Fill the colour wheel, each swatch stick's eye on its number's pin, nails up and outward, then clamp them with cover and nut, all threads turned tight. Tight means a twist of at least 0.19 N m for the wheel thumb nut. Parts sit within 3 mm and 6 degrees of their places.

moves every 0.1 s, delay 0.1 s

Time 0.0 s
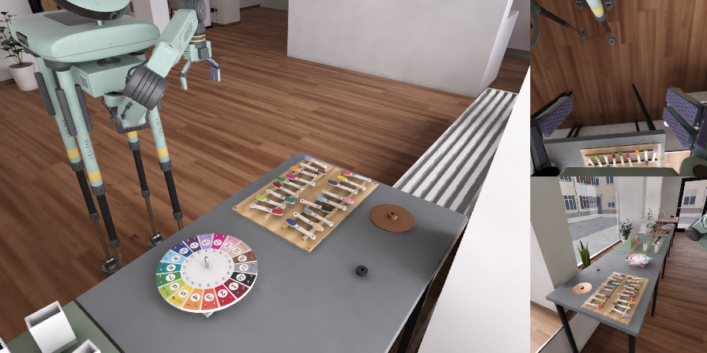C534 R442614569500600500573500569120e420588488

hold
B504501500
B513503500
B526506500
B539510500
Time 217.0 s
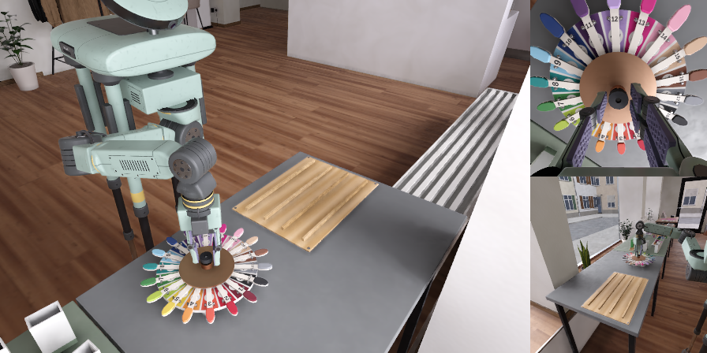C534 R467651397500600500594500534034e391611441

R500499500500455500500
R500500499500469500484
R500500500500484500500
R501500500500494500500
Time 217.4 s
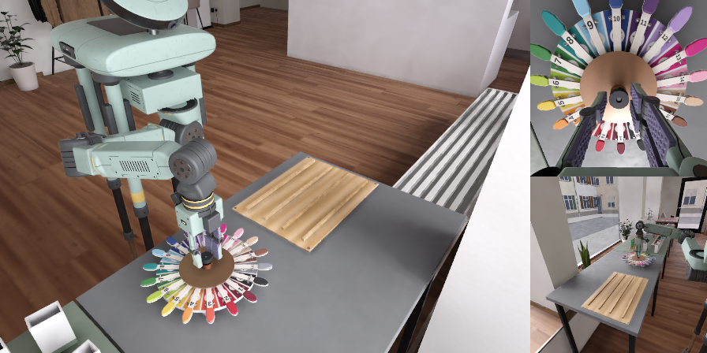C534 R467651397500600500564500577033e391613440

hold
hold
hold
hold
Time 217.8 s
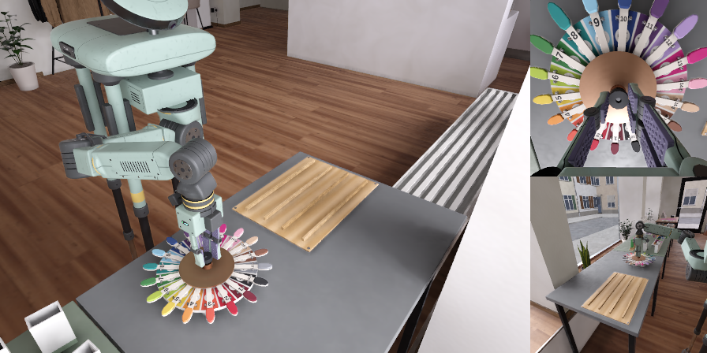C534 R467651397500600500559500581026e391613440

hold
R500500500500510500500
R500500500500522500500
R500500500500537500500
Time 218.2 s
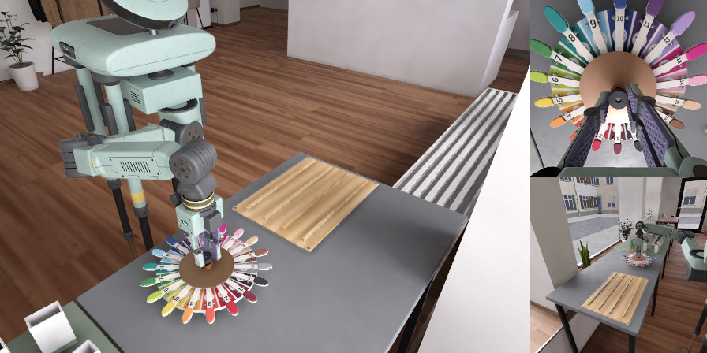C534 R467651397500600500566500575025e391613440

R500500500500550500500
R500500500500559500500
R500500500500561500500e500482507
R500500500500561500500
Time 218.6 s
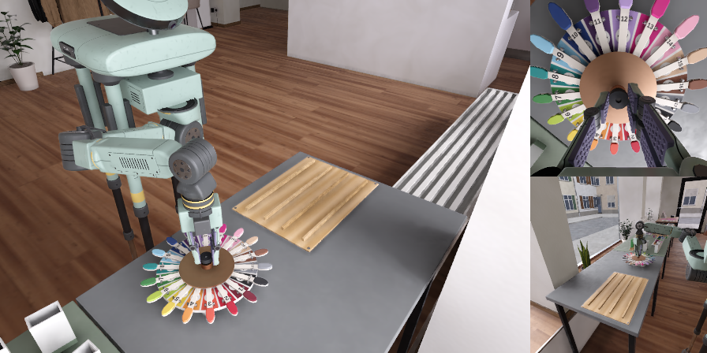C534 R467651397500600500599500514025e391609442

R500500500500561500500
R500500500500560500500
R500500500500561500500e501495502
R500500500500560501500e501499500
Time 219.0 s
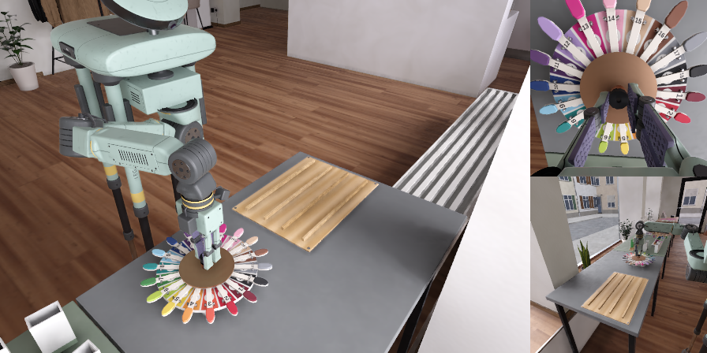C534 R467651397500600500568500427025e391602445

R500500500500561501500e500504498
R501500500500560500500
R501500500500562500500e500503499
R501500500500561500500
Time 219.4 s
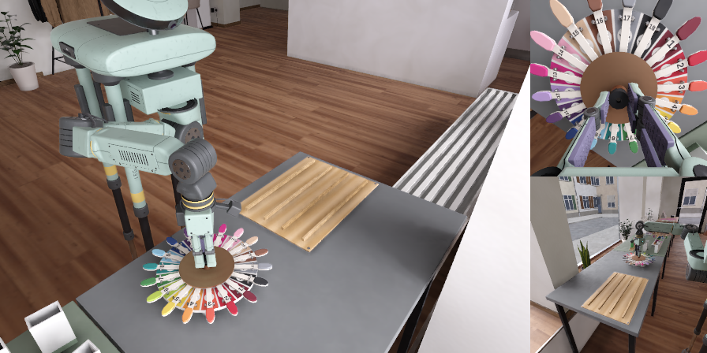C534 R467651397500600500488500401025e391602444

R501500500500561500500e500502499
R501500500500561500500e500501499
R501500500500561500500e501500499
R501500500500561500500e501501499
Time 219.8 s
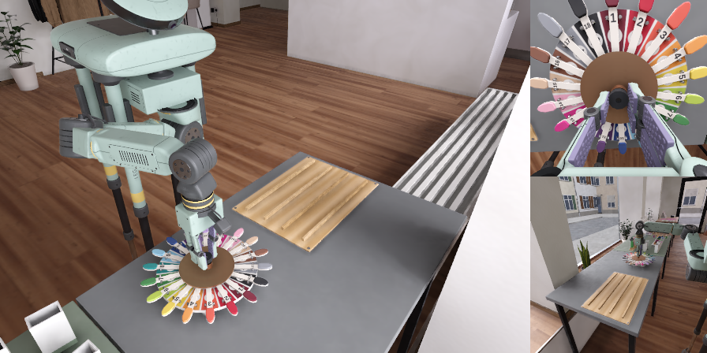C534 R467651397500600500424500435025e391602444

R501500500500561500500
R501500500500560500500e500502499
R501500499500561500500
R501500499500562500500e501503498
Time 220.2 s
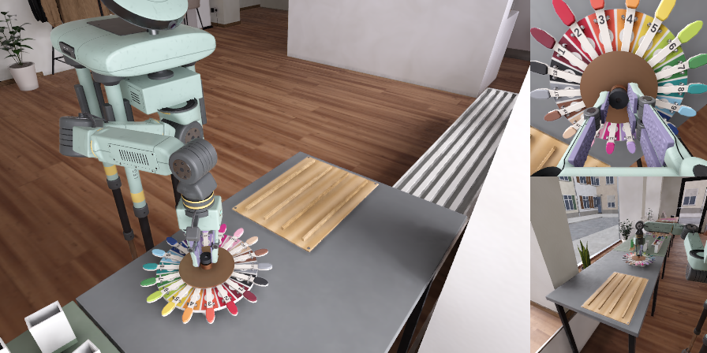C534 R467652397500600500403500526025e391602444

R500500499500561500500e500501500
R501500499500561500500e500502499
R500500499500562500500e500500500
R500500499500560500500
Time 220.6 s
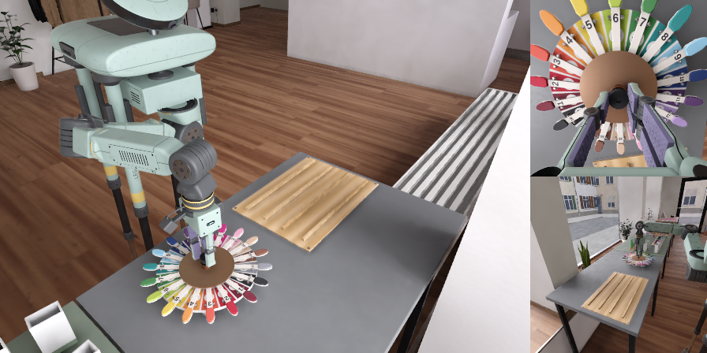C534 R467652397500600500447500585025e391602444

R500500499500557500500
R500500500500545500500e502488505
R500500500500532501510
R500500500500517501508
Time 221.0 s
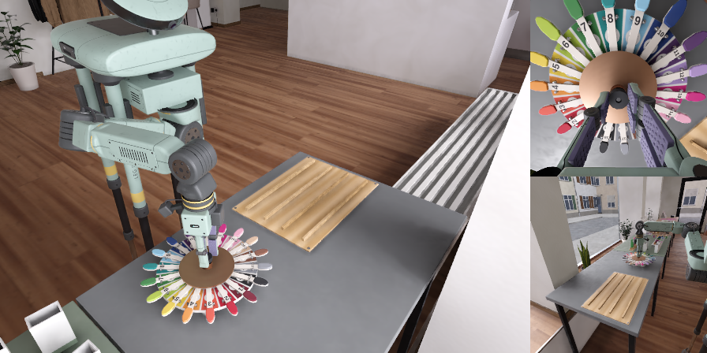C534 R467652397500600500515500599025e391599446

R500500500500492500500
R500500500500486499500
hold
R500500500
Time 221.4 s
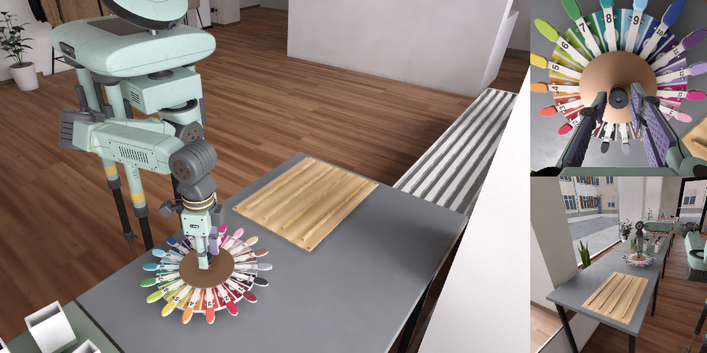C534 R467652397500600500512500599034e392599446

hold
R500500500500502500484
R500500500500507500500
R500500500500511500500
R500500500500511500500e500502499
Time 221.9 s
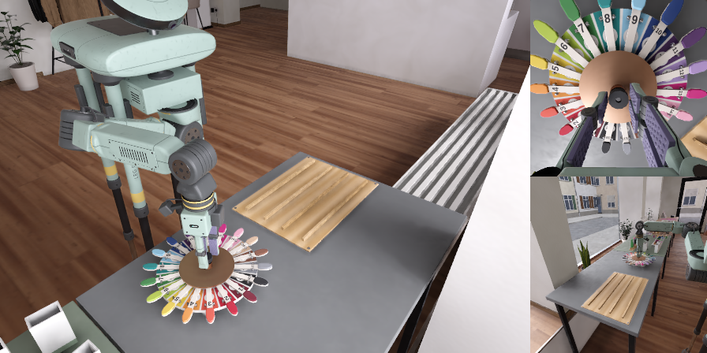C534 R467652397500600500516500599028e391598446

R500500500500508500500
R500500500500504500500
hold
hold
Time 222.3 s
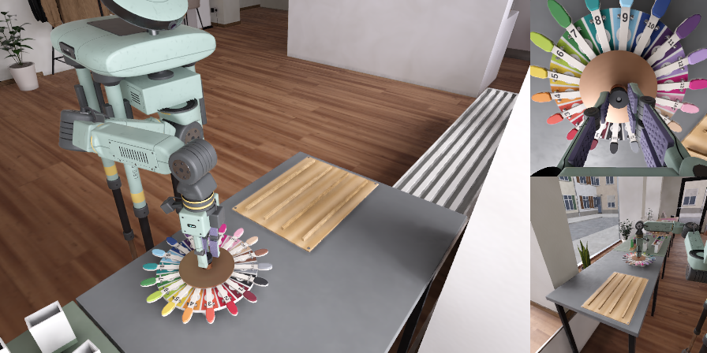C534 R467652397500600500527500596025e391599446

R499500500500501500511
hold
hold
hold
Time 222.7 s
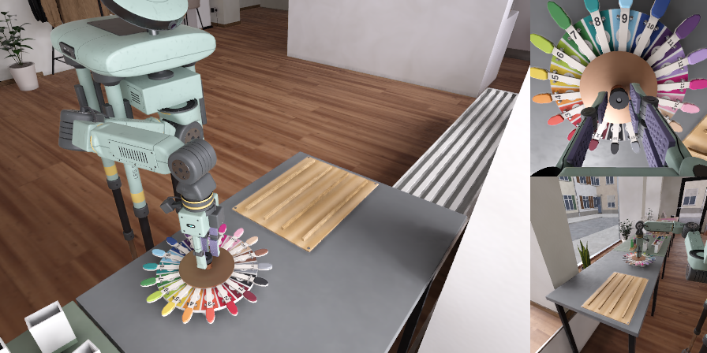C534 R467652397500600500528500596035e391599446

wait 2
R500498500500500500523
R500495500
R500491500
R500487501e502499499
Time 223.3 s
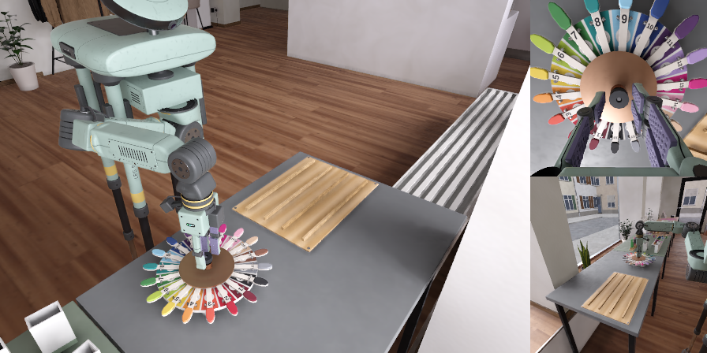C534 R467651397500600500528500596041e391598446

R499482503e501502498
R498478507e498504499
R496474512e496499503
R494472517e494499504
